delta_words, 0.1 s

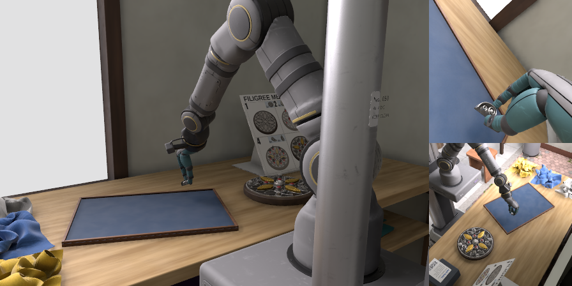R -72 303 968, 11 99 8, -41 -3 91, 6, tips 13 24 105, 13 50 106, 5 37 60. Base. Camera 373, 0 21 98, 100 0 0

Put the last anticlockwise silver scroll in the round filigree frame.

R right 78 away 5 cw 12 tipright 1 close 6t501503499i500497499m500500500 B500500500
